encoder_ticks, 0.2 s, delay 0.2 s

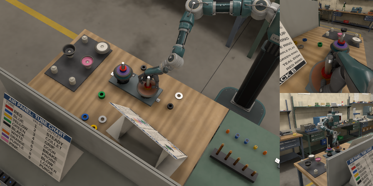R joints 58 68 -78 84 29 -57 131, 614 -491 944, 51 10 -85, 18 -98 -1, 33, tips 15 13 109, 16 80 110, 6 44 73, -10 42 63, -22 40 58. Torso joints 788. Base. Camera 1498 -11 2506, -45 -27 -85, -56 83 4
2707,2817,1158,3001,2381,1404,3539,33,15,13,109,16,80,110,6,44,73,-10,42,63,-22,40,58,788,0,0,2048

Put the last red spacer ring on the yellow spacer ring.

2787,2866,1193,3074,2458,1319,3449,34,16,13,109,16,80,110,6,44,75,-10,41,65,-21,40,58,787,0,0,2048
